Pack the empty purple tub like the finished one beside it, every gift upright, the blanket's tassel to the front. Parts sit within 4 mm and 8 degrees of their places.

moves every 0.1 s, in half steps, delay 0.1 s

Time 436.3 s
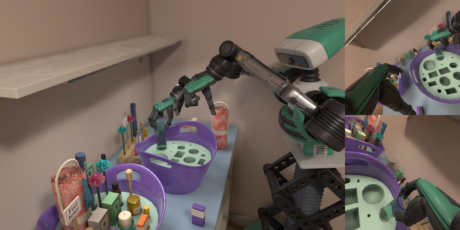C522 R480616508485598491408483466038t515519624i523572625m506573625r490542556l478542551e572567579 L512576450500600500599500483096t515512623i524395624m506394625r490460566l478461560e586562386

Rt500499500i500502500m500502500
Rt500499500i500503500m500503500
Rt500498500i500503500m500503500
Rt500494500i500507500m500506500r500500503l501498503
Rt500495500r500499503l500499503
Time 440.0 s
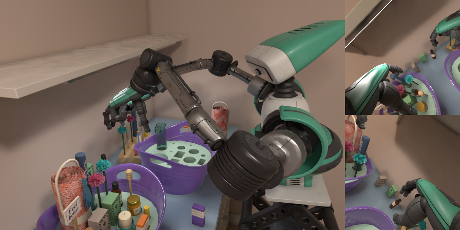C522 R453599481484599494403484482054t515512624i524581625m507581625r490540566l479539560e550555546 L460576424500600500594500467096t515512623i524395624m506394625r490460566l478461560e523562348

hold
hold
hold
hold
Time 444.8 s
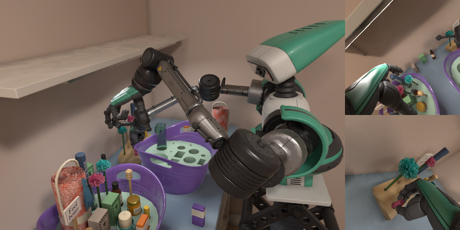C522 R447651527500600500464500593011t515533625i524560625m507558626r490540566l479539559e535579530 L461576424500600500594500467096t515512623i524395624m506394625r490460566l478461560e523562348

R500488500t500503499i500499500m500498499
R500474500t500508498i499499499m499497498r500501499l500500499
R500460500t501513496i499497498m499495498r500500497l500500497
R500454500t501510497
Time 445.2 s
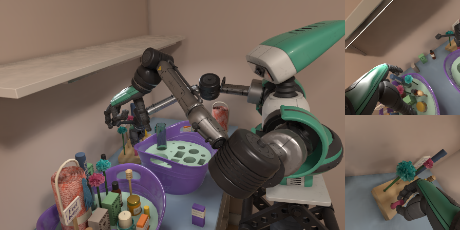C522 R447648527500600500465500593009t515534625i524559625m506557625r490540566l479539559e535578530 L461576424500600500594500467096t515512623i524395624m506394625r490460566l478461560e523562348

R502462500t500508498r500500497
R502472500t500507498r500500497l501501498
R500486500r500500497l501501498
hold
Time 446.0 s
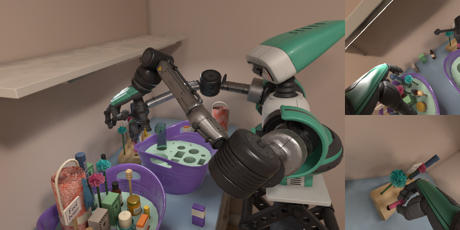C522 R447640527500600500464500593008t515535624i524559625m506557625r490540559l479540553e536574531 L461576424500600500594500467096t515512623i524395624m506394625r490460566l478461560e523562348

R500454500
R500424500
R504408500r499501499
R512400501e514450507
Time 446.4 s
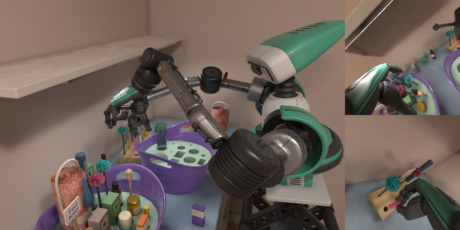C522 R447630527500600500465500593008t515535624i524559625m506557626r491541557l479541552e537571531 L461576424500600500594500467096t515512623i524395624m506394625r490460566l478461560e523562348

R526406499e523446517
R554424499500496500500r500502499e540444546
R582444496500490500500e559442569
R600464493500484498500t500509497i499495499m500495498
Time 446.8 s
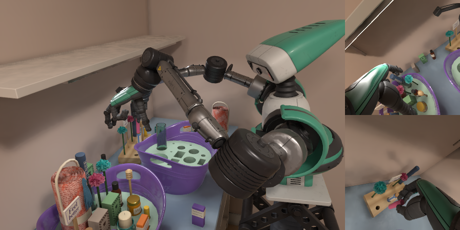C522 R455613527499600500463499593008t515535624i524559625m506557626r490542557l479541552e542560536 L461576424500600500594500467096t515512623i524395624m506394625r490460566l478461560e523562348

R607472487500478498500t500511497l500501499
R607484477498474498500i499494498m500494497
R606488469498470498500e571482562
R598494455500468498500e562482545
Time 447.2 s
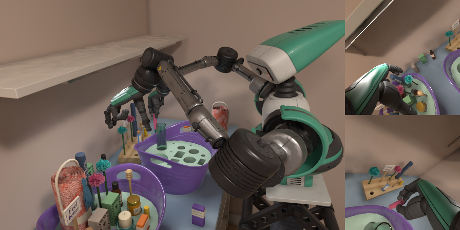C522 R476608524499600500449499586008t515535624i524559625m506557625r490543556l478542551e556552551 L461576425500600500594500467096t515512623i524395624m506394625r490460566l478461560e523562348

R591496441500466498500t500511496e549484530
R580502426500466498500e529490515
R570506415500464498500e514492505
R561512407500464498500e498492494
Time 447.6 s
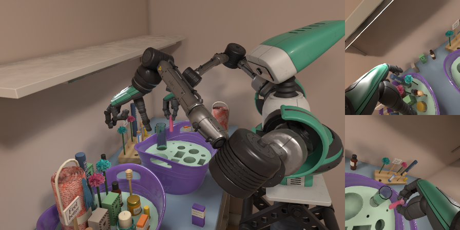C522 R494607512499600501430499572008t515535624i524558625m506557625r490543556l478542551e566549558 L462576424500600500594500467096t515512623i524395624m506394625r490460566l478461560e523562348

R553512403498466498500e487488483
R549516400498466498500e477488473
R547520400500468500500
R543524402500470500500t500510497i499496499m500496498
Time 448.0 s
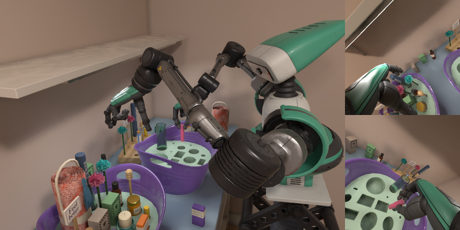C522 R504610492499600501415499553008t515535624i524558625m506557625r490543556l478542551e564547555 L461576424500600500594500467096t515512623i524395624m506394625r490460566l478461560e523562348

R541526404498472500500t500508498i499497499
R537532410498476498500
R532538420498480500500e459498446
R523540443500488500500m500496499
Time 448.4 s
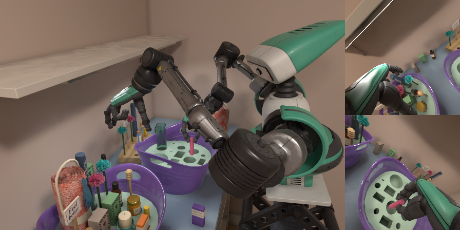C522 R512616473500600501407499536008t515534624i523559625m506557625r490543556l478542551e556546546 L461576424500600499594500467096t515512623i524395624m506394625r490460566l478461560e523562348

R514536469
R505522486
R500508496498500500500
hold
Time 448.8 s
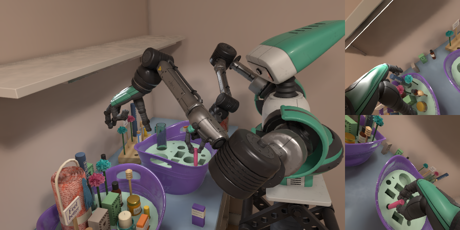C522 R515622467499600501406499533008t515534624i523559625m506557626r490543556l478542551e550547539 L461576424500600500594500467096t515512623i524395624m506394625r490460566l478461560e523562348

hold
hold
R500502498504500500500
R498504498508500502500
R498510498508500502500
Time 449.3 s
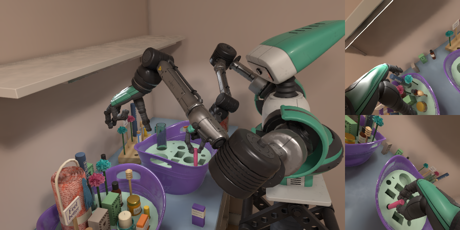C522 R515622467499600501406499533008t515534624i523559625m506557626r490543556l478542551e550547539 L461576424500600500594500467096t515512623i524395624m506394625r490460566l478461560e523562348

R498516500
R500522500
R500524500
R502532500
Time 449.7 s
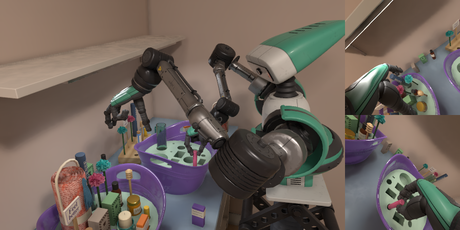C522 R514626467498600505406497533008t515534624i523559625m506557626r490543556l478542551e548547536 L461576424500600500594500467096t515512623i524395624m506394625r490460566l478461560e523562348

R500538500
R500534500
R500522500
hold
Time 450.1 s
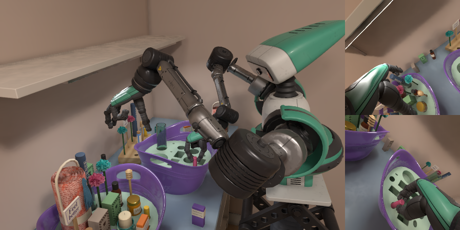C522 R514633467498600505406497533008t515534624i523559625m506557626r490543556l478542551e545551534 L461576424500600500594500467096t515512623i524395624m506394625r490460566l478461560e523562348

R502502500
hold
hold
Rt500506498i500497499m500497498
Rt500502500i500499500m500499500
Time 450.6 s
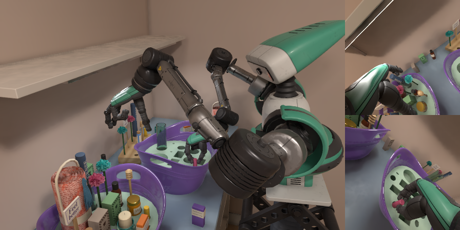C522 R514634467498600505406497533008t515534624i523559625m506557626r490543556l478542551e545551534 L461576424500600500594500467096t515512623i524395624m506394625r490460566l478461560e523562348

Rt500499500i500501500m500501500
Rt500499500i500502500m500501500
Rt500498500i500502500m500502500
Rt500498500i500503500m500503500
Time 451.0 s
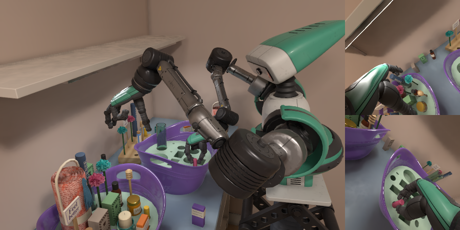C522 R514634467498600505406497533012t515533625i524560625m507559626r490543556l478542551e545551534 L461576424500600500594500467096t515512623i524395624m506394625r490460566l478461560e523562348

Rt500495500i500506500m500507500r500499501l500499501
Rt500494500i500507500m500509500r500500503
Ri500505500r500498506l501498505
Rm500503499r500499504l500499503
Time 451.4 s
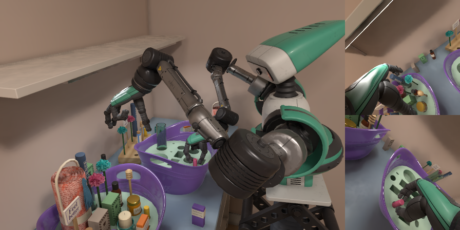C522 R514634467498600505406497533021t515529625i524566625m507565626r490542557l478541551e545551534 L461576424500600500594500467096t515512623i524395624m506394625r490460566l478461560e523562348

Rr500497504l501498506
Rr500498504
R500496500l501499504
R500478500e510484503
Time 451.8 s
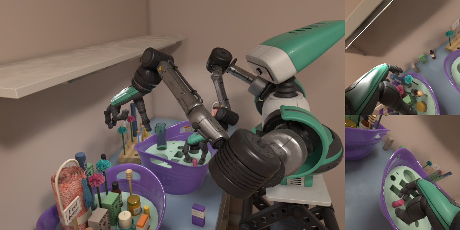C522 R514634467498600505406497533026t515526625i524568625m507568625r490540563l479539557e545551534 L461576424500600500594500467096t515512623i524395624m506394625r490460566l478461560e523562348

R500460502t500497500i500502500m500503500r500501501
R498456508r500501501l500500501
R495462518i500502500
R488464541
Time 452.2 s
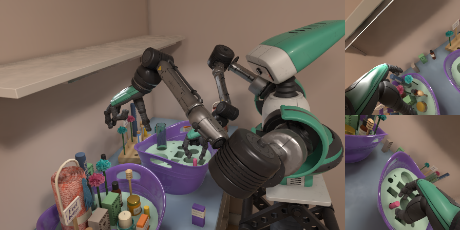C522 R514628467498600505406497533030t515524625i524569625m507570625r490540565l479539559e548548536 L461576424500600500594500467096t515512623i524395624m506394625r490460566l478461560e523562348

R481462567
R471462591500508500500e560496575
R469466605500516500500e562502571
R464470610500524500500e561508567
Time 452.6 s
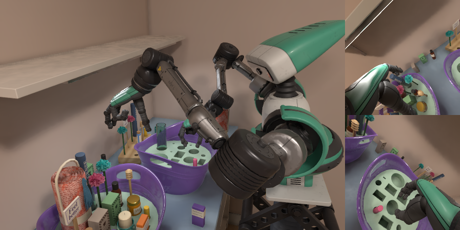C522 R510620479498600504406497534032t515523625i524570625m507570625r490540566l479539560e557547548 L461576424500600500594500467096t515512623i524395624m506394625r490460566l478461560e523562348

R462474610498528500500e553512553
R458478610498532500500
R456480610500534500500
R454488610500536500500
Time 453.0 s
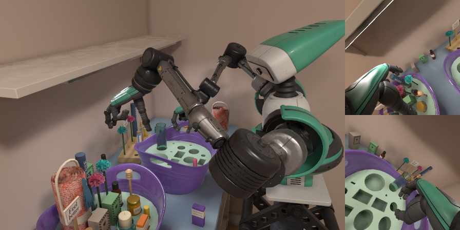C522 R501614504499600503416498554032t515523625i524570625m507570625r490540566l479539560e570550561 L461576424500600500594500467096t515512623i524395624m506394625r490460566l478461560e523562348

R450496610500538502500
R445506605498538502500e502514508
R439516601498538500500e488512499
R433528595500538500500e474516493
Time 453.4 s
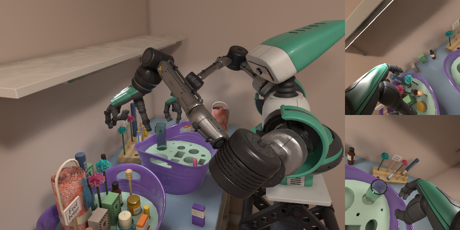C522 R493614524500600502430499571032t515523625i524570625m507570625r490540566l479539560e572553564 L461576424500600500594500467096t515512623i524395624m506394625r490460566l478461560e523562348

R431538591500536502500e463524488
R432544587500534502500e457526484
R432546587500530502500e459528484
R434546587500526502500e457532482
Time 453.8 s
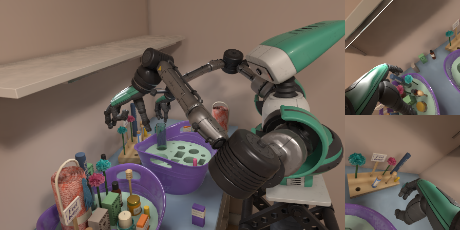C522 R479620543501600501450500587032t515523625i524570625m507570625r490540566l479539560e565557562 L461576424500600500594500467096t515512623i524395624m506394625r490460566l478461560e523562348

R435546589500522502500e459538482
R437546589e459540482
R439548589e459544480
R442542587502500502500
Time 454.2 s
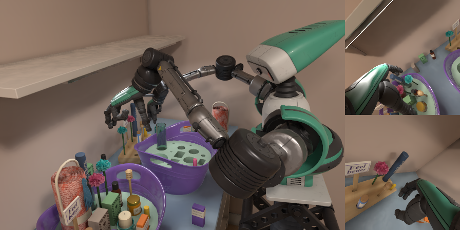C522 R466630561501600500464501593032t515523625i524570625m507570625r490540566l479539560e557564558 L461576424500600500594500467096t515512623i524395624m506394625r490460566l478461560e523562348

R448542579
R459536560
R472530537
R485518515
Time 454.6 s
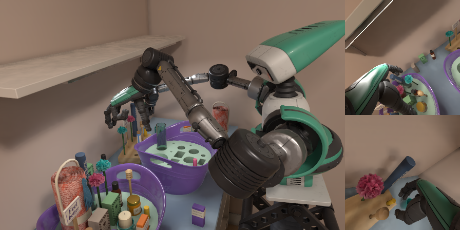C522 R455639578501600500465500594032t515523625i524570625m507571625r490540566l479539560e548575553 L461576425500600500594500467096t515512623i524395624m506394625r490460566l478461560e523562348

hold
R498500498
R500500498500500500500
hold
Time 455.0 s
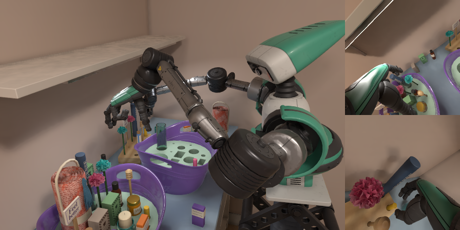C522 R454641580500600500464500593032t515523625i524570625m507570625r490540566l479539560e548576552 L461576424500600500594500467096t515512623i524395624m506394625r490460566l478461560e523562348

hold
R498512498
R500524498
R500538498
R500542500t500504500i500498500m500498500
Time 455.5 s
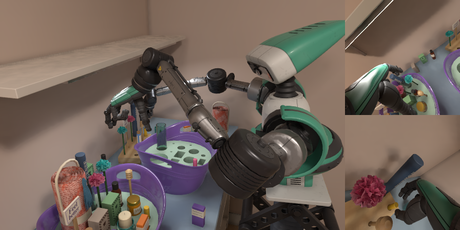C522 R454643579500600500464500593032t515523625i524570625m507570625r490540566l479539560e547578552 L461576424500600500594500467096t515512623i524395624m506394625r490460566l478461560e523562348

R500538498t500506500i500496500m500496500
R500526500t500506500i500496500m500496500
R500512500t500506500i500495500m500496500
R500504500t500505500i500495500m500496500
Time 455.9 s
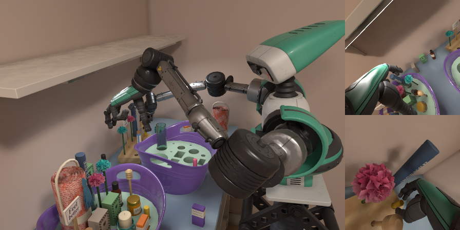C522 R454651579500600500464500593024t515528625i524567625m507567625r490540566l479539560e547581551 L461576425500600500594500467096t515512623i524395624m506394625r490460566l478461560e523562348

Rt500505500i500495500m500496500
Rt500505500i500495500m500496500
Rt500505500i500495500m500496500
Rt500505500i500495500m500496500
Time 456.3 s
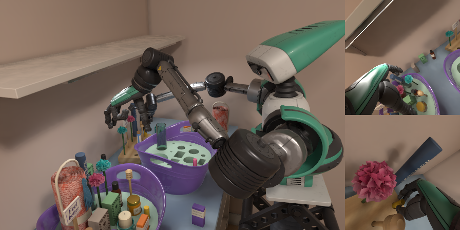C522 R454651579500600500464500593013t515534625i524561625m507563625r490540566l479539560e546582551 L461576424500600500594500467096t515512623i524395624m506394625r490460566l478461560e523562348

Rt500500499i500495500m499500500
R502496500t500505498i499499499m500499499
R502486500t501510496i499498498m500497498r500500498l500501498
R500474500t501512496i499498498m500496498r500500497l501500497e502480500
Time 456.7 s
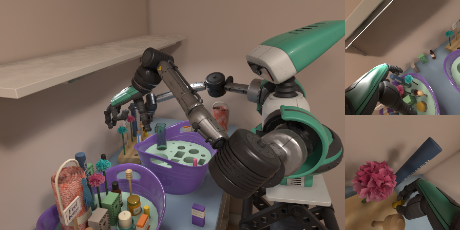C522 R454651579500600500464500593010t515534625i524558626m506561625r490540566l479539560e546582551 L461576424500600500594500467096t515512623i524395624m506394625r490460566l478461560e523562348

R500462500t501509498m500497499
R500456498t501507498i499496499m500496499r500500497l501500497
R502460500r500500497
R500470500l500500498
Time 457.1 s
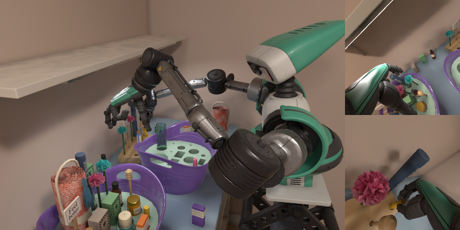C522 R454644579500600500464500593008t515537624i524559625m506562625r490540563l479539557e547578552 L461576424500600500594500467096t515512623i524395624m506394625r490460566l478461560e523562348

R500484500t501508498r500500497l500500498
Rl500500498
Rr500501497l500501498
Rm499495498l500501498
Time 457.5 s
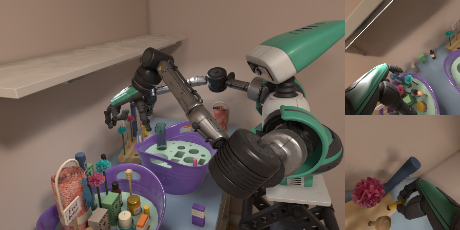C522 R454640579500600500464500593009t515537624i524559625m507561625r490540559l479539554e548576552 L461576424500600500594500467096t515512623i524395624m506394625r490460566l478461560e523562348

Rt501509497i499495499
Rr499501499
R502496500i499495498r499501499l500501499
R502478496t501509497
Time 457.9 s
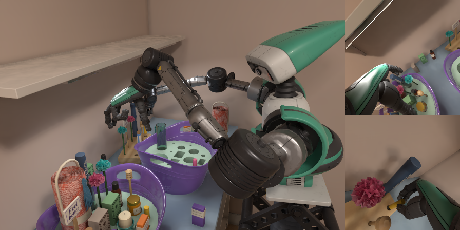C522 R454641579500600500464500593008t515537624i523559626m506561625r490541557l479540552e548576552 L461576424500600500594500467096t515512623i524395624m506394625r490460566l478461560e523562348

R507458488r500501499
R518436469t501510497r500501499l500501499
R530426451
R541426434m500495498r500501499e537442520 Le500500500
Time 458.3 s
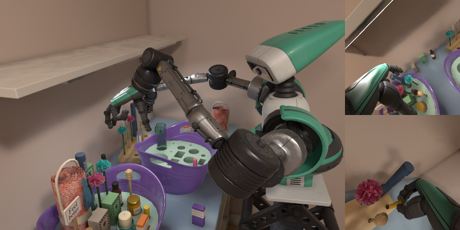C522 R456634576500600500464500593008t515537624i523559625m506561625r490542556l478541551e550572554 L461576425500600500594500467096t515512623i524395624m506394625r490460566l478461560e523562348

R548436424500498500500e537446518
R550444416500496498500e533450512
R550450412500496498500
R553452411500496498500
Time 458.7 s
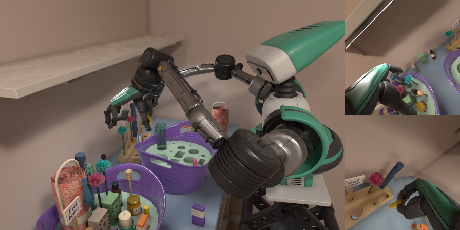C522 R465620562500600501463499593008t515537624i523559625m506561625r490543556l478542551e557561558 L461576424500600500594500467096t515512623i524395624m506394625r490460566l478461560e523562348

R555456411500494498500
R553454411500494498500
R553456411500494498500e514464491
R555460409502494498500
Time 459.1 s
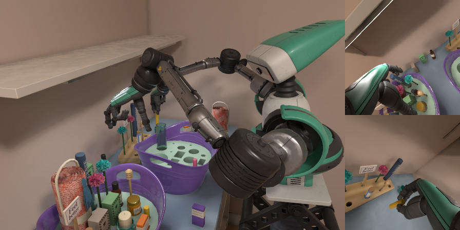C522 R475611544500600502460498592008t515537624i523559625m506561625r490543555l478542551e562555558 L461576424500600500594500467096t515512623i524395624m506394625r490460566l478461560e523562348

R559466407502494498500
R563478409500494498500
R569488411500494498500e505476486
R572502416500494498500e503478486
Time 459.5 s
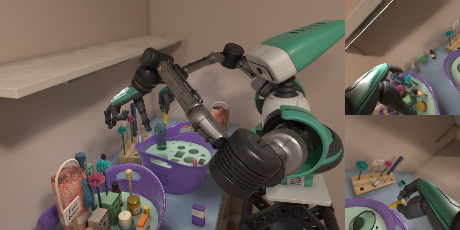C522 R487604526500600504456497590008t515537624i523559625m506561625r490543555l478542551e564548556 L461576424500600500594500467096t515512623i524395624m506394625r490460566l478461560e523562348

R576512418500494498500e499482484
R578522420500496498500e493486482
R580528422500496498500
R580530424500494498500t500510497
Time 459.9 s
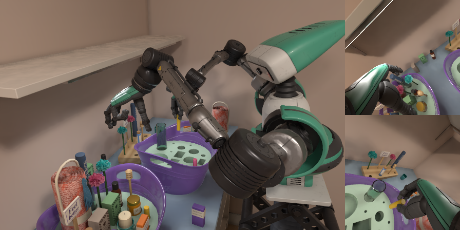C522 R502606510500600504453496588008t515537624i523559625m506561625r490543555l478542551e564545553 L461576424500600500594500467096t515512623i524395624m506394625r490460566l478461560e523562348

R580534426e478486467
R576536430500496498500e482468451
R569536437e483468447
R552534457500498498500e482484459
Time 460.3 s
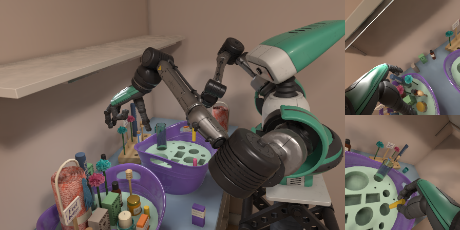C522 R517613495500600505450495586008t515537624i523559625m506561625r490543555l478542551e561541546 L461575425500600500594500467096t515512623i524395624m506394625r490460566l478461560e523562348

R531532474
R512532491
R504532498
R500522500
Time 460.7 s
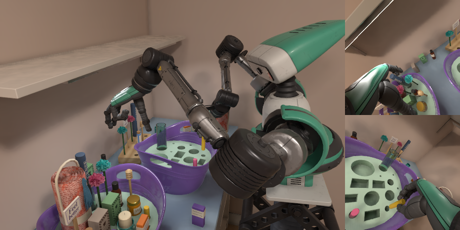C522 R525620489500600506449495586008t515537624i523559625m506561625r490543555l478542551e557539540 L461576424500600500594500467096t515512623i524395624m506394625r490460566l478461560e523562348

hold
hold
hold
hold
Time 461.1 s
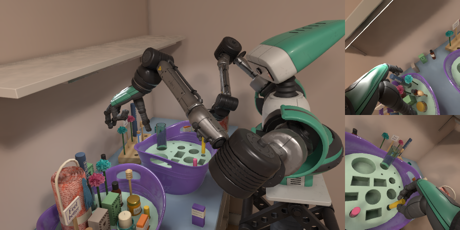C522 R525622489501600505449496586008t515537624i523559625m506561625r490543555l478542551e556540540 L461576424500600500594500467096t515512623i524395624m506394625r490460566l478461560e523562348

R500502498
R500506496500500498500
R500512498
R500516500
R500518500
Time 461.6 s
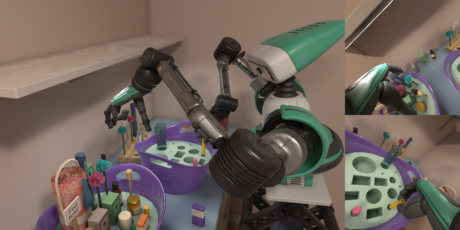C522 R525624489501600505449496586008t515537624i523559625m506561625r490543555l478542551e555541539 L461576424500600500594500467096t515512623i524395624m506394625r490460566l478461560e523562348

R500522500
R502532500
R502540500
R500534500
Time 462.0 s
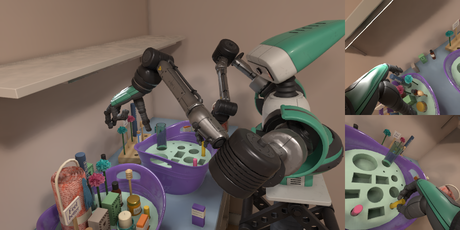C522 R525629489502600505449496586008t515537624i523559625m506561625r490543555l478542551e552543538 L461576424500600500594500467096t515512623i524395624m506394625r490460566l478461560e523562348

R500522500t500509497m500494497
hold
hold
hold
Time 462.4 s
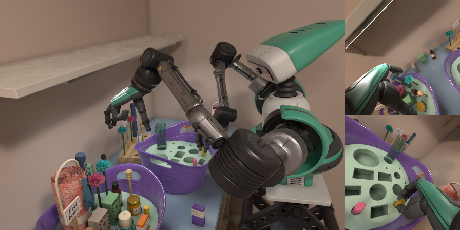C522 R525634489502600505449496586008t515537624i523559625m506561625r490543555l478542551e550545537 L461576424500600500594500467096t515512623i524395624m506394625r490460566l478461560e523562348

Rt500505498i500498499m500497499
Rt500501500i500501500m500500501
Rt500499500m500501500
Rt500499500i500502500m500502500
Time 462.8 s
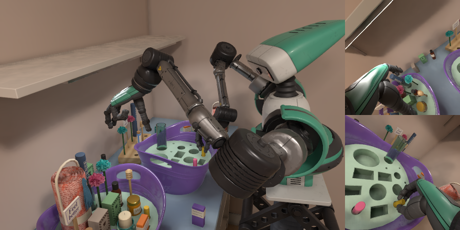C522 R525634489501600505449496586010t515536624i524560625m506561625r490543555l478542551e550545537 L461576424500600500594500467096t515512623i524395624m506394625r490460566l478461560e523562348

Rt500498500i500502500m500502499
Rt500497500i500503500m500503500
Rt500491500i500507500m500507500r500499504l500498503
Rm500506500l500499503
